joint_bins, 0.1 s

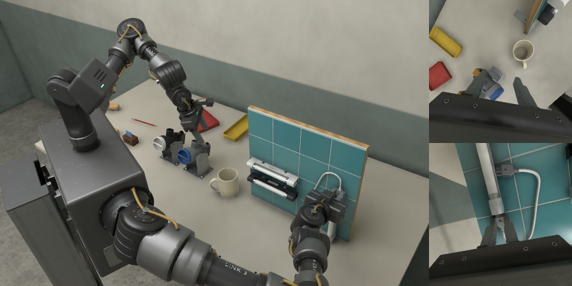R joints 66 56 -91 108 10 -33 77, 671 -263 222, 91 32 -27, -33 94 1, 17. L joints 118 36 -113 134 -71 -7 -41, 472 233 253, 33 -2 -94, -68 -70 -22, 59. Torso joints 772. Base. Camera -7 -815 1081, 36 71 -61, 86 -51 -9

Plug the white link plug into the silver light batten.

128 128 128 128 128 128 127 0 128 128 128 128 128 128 128 136 128 128 128 128
